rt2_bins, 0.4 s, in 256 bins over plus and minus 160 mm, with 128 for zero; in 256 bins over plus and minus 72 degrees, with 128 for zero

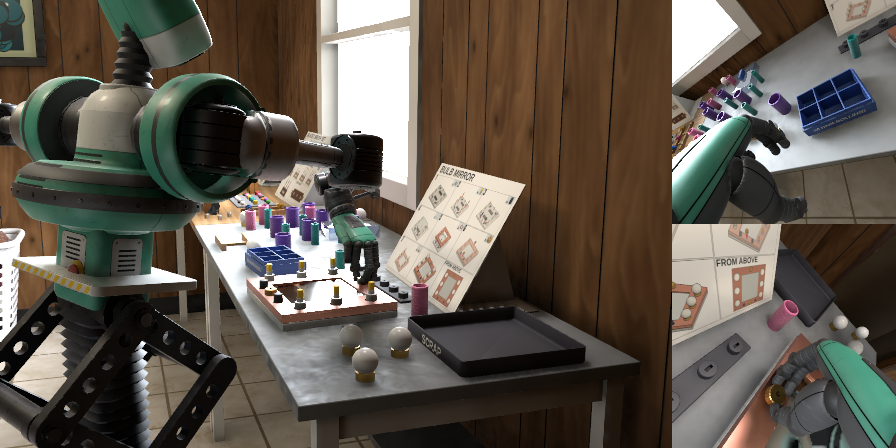R 523 -104 814, -1 1 -100, -26 -96 0, 15, tips 13 30 124, 24 62 126, 6 58 124, -10 43 56, -22 42 51. L 440 358 915, 1 -1 -100, -98 17 -1, 61, tips 15 -9 125, 24 -85 125, 6 -84 125, -10 -41 66, -21 -39 60. Base. Camera -628 -1108 1222, 72 67 -19, 68 -73 -1

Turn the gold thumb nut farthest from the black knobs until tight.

0 129 128 131 128 128 150 197 127 121 129 129 134 129 128 132 129 128 128 128 128 128 128 128 128 128 128 128 128 93 128 128 128 128 128 128 128 128 128 128 128 128 128 128 128 128 128 128
